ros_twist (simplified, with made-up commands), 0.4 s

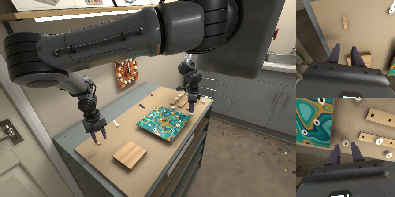R 194 -173 69, 0 0 -100, 40 -92 0, 36. L 451 338 103, 0 0 -100, -36 -93 0, 36. Base. Camera -86 584 633, 55 -66 -52, -79 -61 -7

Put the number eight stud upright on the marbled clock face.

right_twist: {linear: {x: -0.001, y: 0.002, z: -0.075}, angular: {x: 0.00, y: 0.00, z: 0.00}}
right_gripper: {position: 0.036}
left_twist: {linear: {x: 0.000, y: 0.000, z: 0.000}, angular: {x: 0.00, y: 0.00, z: 0.00}}
left_gripper: {position: 0.036}
cmd_vel: {linear: {x: 0.000, y: 0.000}, angular: {z: 0.000}}
